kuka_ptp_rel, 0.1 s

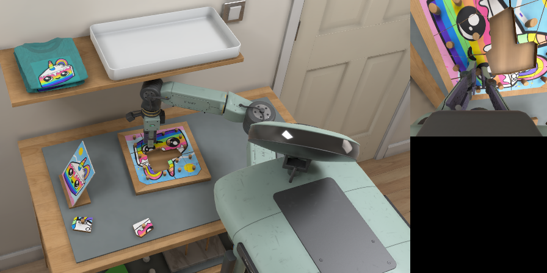R joints 31 101 -87 89 -79 93 -17, 763 135 53, 0 0 -100, -97 24 0, 9. Torso joints 583. Base. Camera -505 615 1463, 62 -34 -71, -40 -91 9

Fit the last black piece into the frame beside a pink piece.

PTP_REL {A1 -0.05, A2 -0.11, A3 -0.12, A4 0.02, A5 -0.11, A6 -0.12, A7 0.04}
GRIP(6.8)
